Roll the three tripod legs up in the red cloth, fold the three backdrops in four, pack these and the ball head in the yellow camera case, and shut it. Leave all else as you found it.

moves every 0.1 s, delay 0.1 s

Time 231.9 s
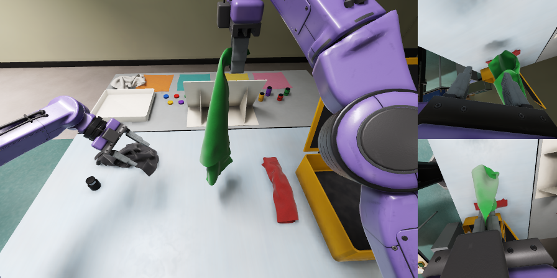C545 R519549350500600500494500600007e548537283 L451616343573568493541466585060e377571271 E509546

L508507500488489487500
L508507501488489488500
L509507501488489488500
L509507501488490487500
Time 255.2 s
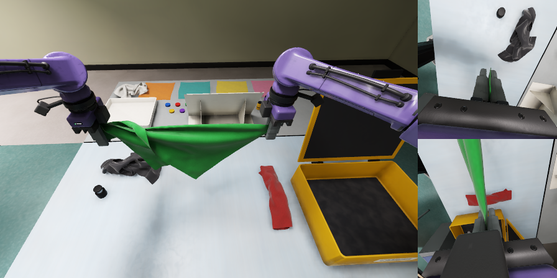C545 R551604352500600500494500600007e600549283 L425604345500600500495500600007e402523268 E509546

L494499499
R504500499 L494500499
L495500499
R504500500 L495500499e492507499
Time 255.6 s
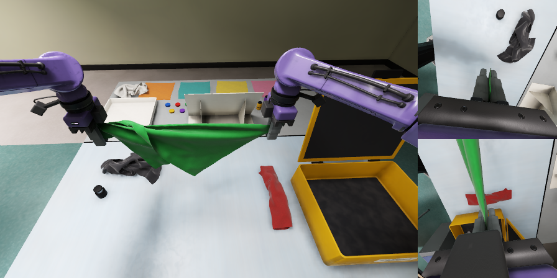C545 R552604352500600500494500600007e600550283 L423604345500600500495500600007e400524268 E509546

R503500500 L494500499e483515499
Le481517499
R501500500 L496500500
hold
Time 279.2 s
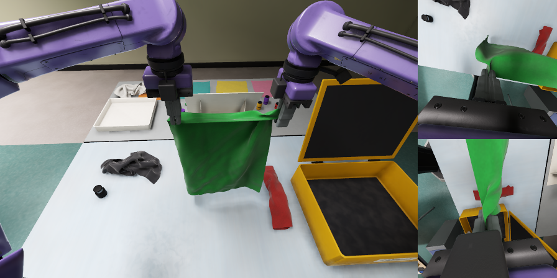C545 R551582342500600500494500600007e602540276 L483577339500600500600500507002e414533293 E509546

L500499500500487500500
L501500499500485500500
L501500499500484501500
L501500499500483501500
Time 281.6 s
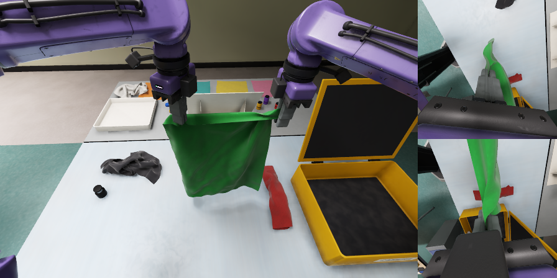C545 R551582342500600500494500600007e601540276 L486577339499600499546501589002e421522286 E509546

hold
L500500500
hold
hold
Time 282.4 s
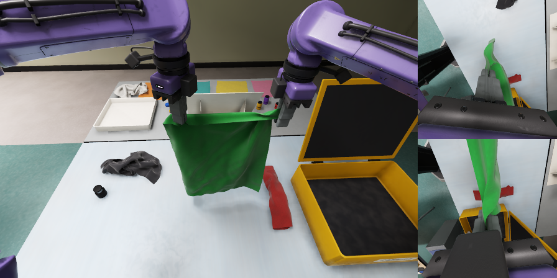C545 R551582342500600500494500600007e602540276 L486577339499600499545501589002e422522285 E509546

hold
R498500496 L497501496e493502500
R496500491 L495501491
R491501482 L490502482
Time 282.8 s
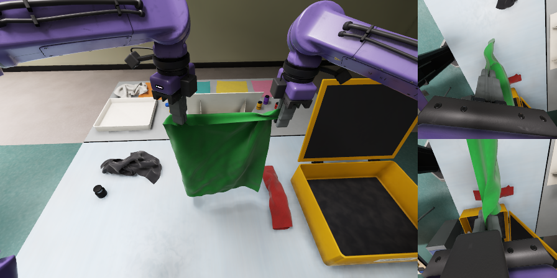C545 R551582342500600500494500600007e601540276 L486577338499600499545501589002e421522285 E509546

R486502474 L485504474
R482503466 L481506466
R481505462e510496488 L480508462500500500500
R481507461 L480510461e465512484
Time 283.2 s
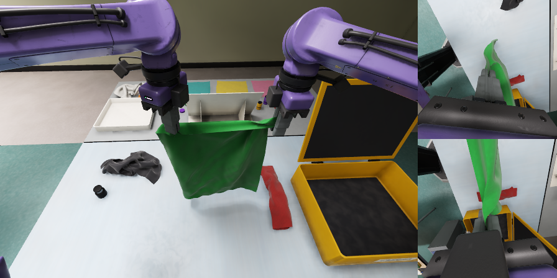C545 R547583334500600501494499600007e604538273 L481579330500600500545500589002e415522282 E509546

R482510462 L481512463e464520491
R484511465 L483514465e465524497
R486512467 L485516468e469524498
R487513470 L487517470e474523499
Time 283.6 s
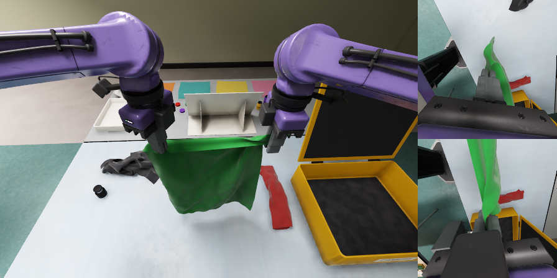C545 R541586322500600501494499600007e606537270 L475582318500600500546500589002e403527278 E509546

R489515472 L488518473e478520497
R491516475 L490519476e482516496
R492516477 L492520479
R493517481 L493521482
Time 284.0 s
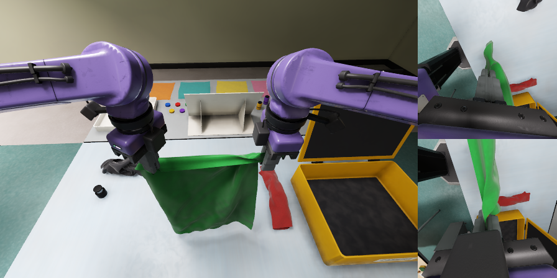C545 R537591313500600500494500600007e608537268 L472588310500600500546500589002e395534277 E509546

R495518484 L494521484
R496519487 L496522488
R497519490 L497523491
R499521494 L499525495
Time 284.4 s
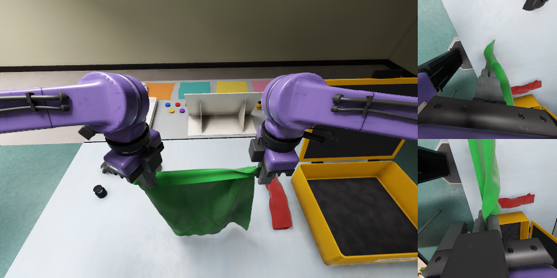C545 R535597308500600500494500600007e609538268 L470595305500600500546500589002e392537276 E509546

R500523497 L500527497
R503526499 L503530499
R505528499e507516505 L505532500
R509527500 L509529501
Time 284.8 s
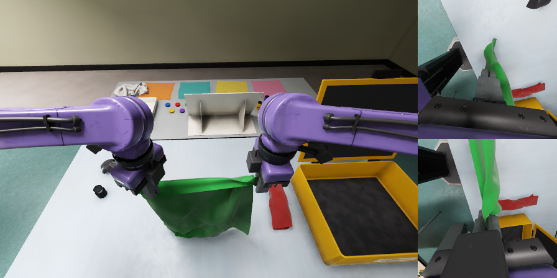C545 R535603307500600500494500600007e610540269 L470603303500600499546501589002e391540277 E509546

R514523501 L513523502
R522518503 L522514504
R530514505 L529508506
R535511507 L535505507
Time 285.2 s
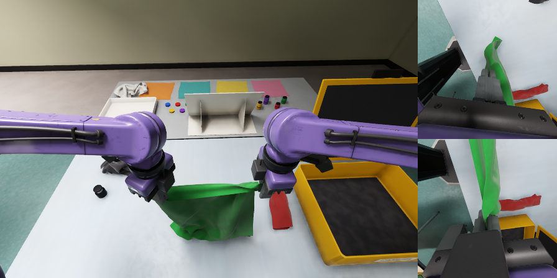C545 R540612308500600500494500600007e614545269 L475611304500600499545501589002e395539282 E509546

R536510508 L535504509
R529511510 L528505510
R519512511 L519506511
R509514512e504512503 L509508513
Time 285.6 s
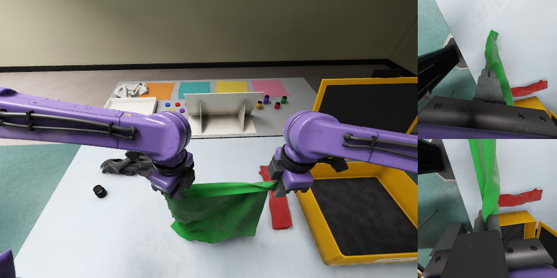C545 R550615310499600500494500600007e619549265 L485613307499600499546501589002e406534289 E509546

R503515514 L503511515
R501517518 L500513518
R501519521 L500516521
R500521524 L500518524
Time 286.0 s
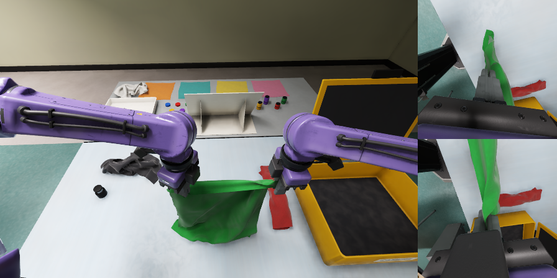C545 R552620315500600500494500600007e620553266 L487616312500600499546501589002e410535292 E509546

R499522525 L499520527
R499523527 L498521529
R498523528 L498522529
R499523530 L498523530e506516514
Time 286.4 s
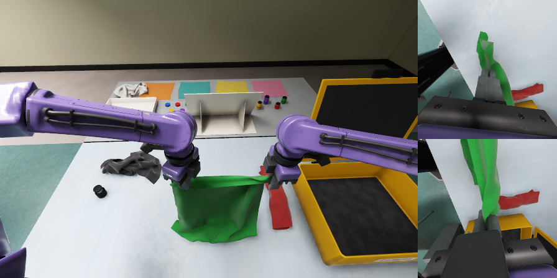C545 R552628323500600500494500600007e617556272 L487623320500600499546501589002e411538296 E509546

R499523530 L498523530e506517514
R499524530 L498523530e506517514
R499523529e487517517 L498522530e507516513
R498523528e487518516 L498522529501501500500
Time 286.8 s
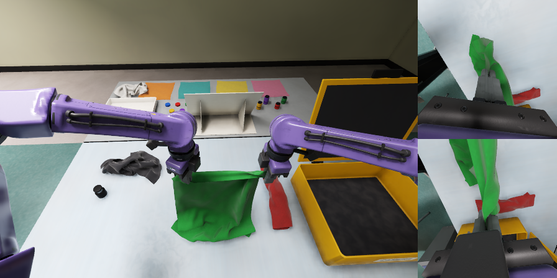C545 R552635333500600499494500600007e613560277 L486630329500600499545501589002e413544301 E509546

R499522526 L498521528501502500500
R499521526 L498521527501504500500
R499521525 L498521526501505500500
R499521525 L498521526501506500500
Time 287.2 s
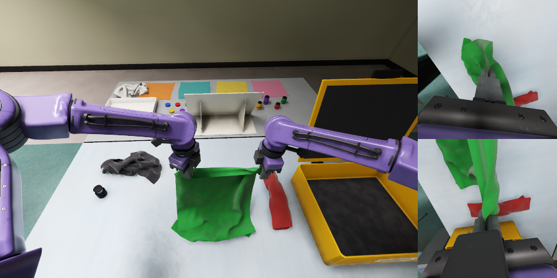C545 R552643342500600500494500600007e608565283 L486637338500600499548501588002e416549305 E509546

R499521525 L498521526501507500500
R499522525 L498521526501507500500
R499521525 L499521526501507500500
R499521525 L499522526501507500500
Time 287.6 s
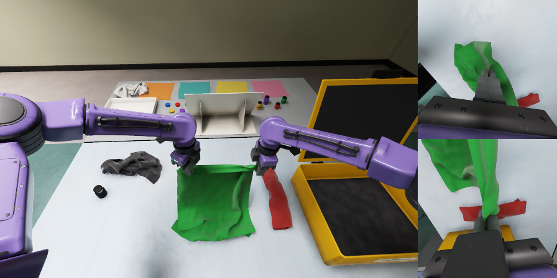C545 R551650350500600500494500600007e603570287 L485644346500600500555500584002e419554308 E509546

R499521525e481520511 L499522526501507500500e510520509
R499521526 L498522526501507500500e510522509
R499521525 L498521526501507500500e510521508
R499519524 L498520524501507500500e509520507
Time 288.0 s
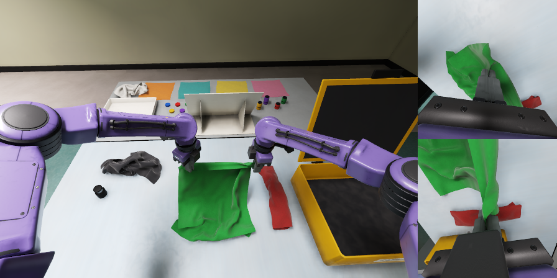C545 R551657358500600500494500600007e596576291 L485651354500600500561500579002e422560311 E509546

R498517521 L498518521501506500500
R498513516 L499514516500505500500
R499509511 L499509512
L500505507500502501500
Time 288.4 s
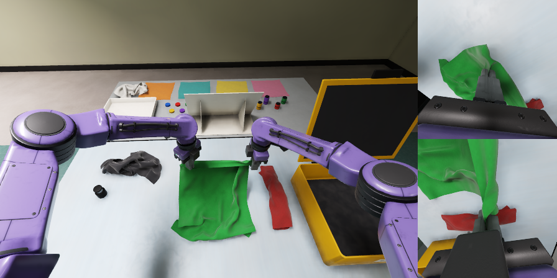C545 R551662364500600500494500600007e589581293 L485656361501600500566500575002e425566313 E509546

hold
hold
hold
hold
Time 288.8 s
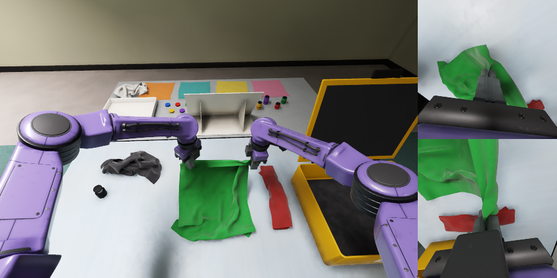C545 R551663365500600500494500600007e588582294 L485657362500600500567500574002e426567313 E509546

hold
B502500500
B510500500
B525500500
L500501502500500500500 B540500500
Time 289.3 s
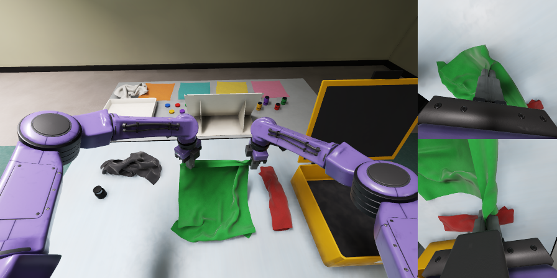C545 R551662366500600501494499600007e588583294 L485657363500600501567500574002e426567314 E509546

B548500500
L500504505 B548500500
R500501501 B540500500
B525500500
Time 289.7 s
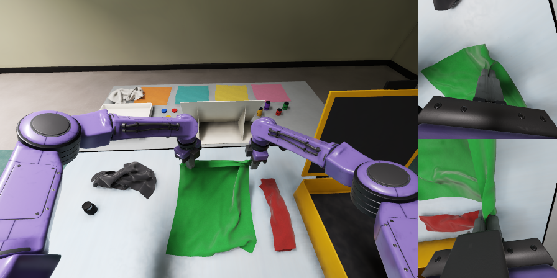C546 R551664364500600500494500600007e587582290 L485658361500600500567500574002e425567309 E509546

hold
hold
hold
hold
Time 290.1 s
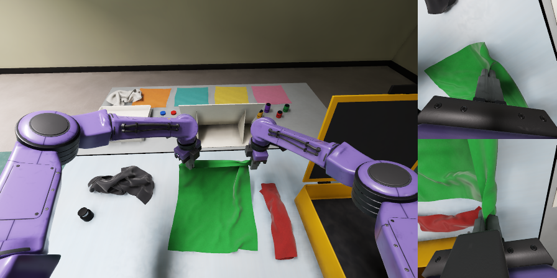C546 R551663364500600500494500600007e588582292 L485658361500600500567500574002e425567312 E509546

hold
hold
hold
hold
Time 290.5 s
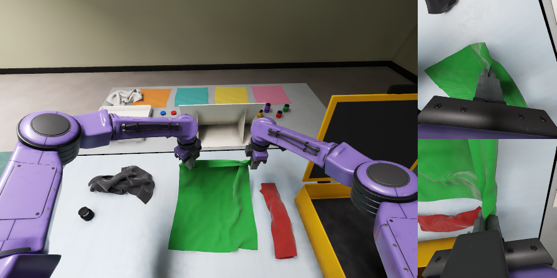C546 R551663365500600500494500600007e587582293 L485658362500600500567500575002e426567312 E509546

hold
hold
hold
E499501
